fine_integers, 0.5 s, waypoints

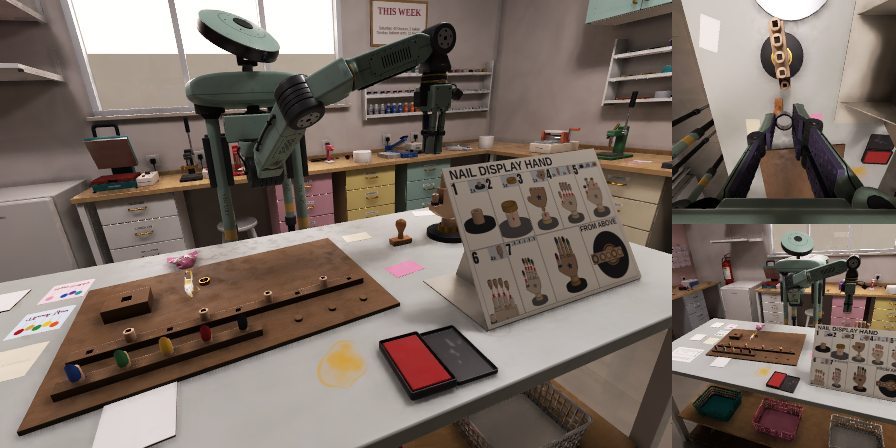R 561 400 277, -1 -1 -100, 100 -1 -1, 21. Base. Camera 1282 -126 378, -89 31 -34, 34 94 -6
56058,40032,27697,-22285,-22117,231,2110,0,0,0

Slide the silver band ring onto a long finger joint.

55716,45483,27697,-22325,-22143,53,0,-1,-17,-1
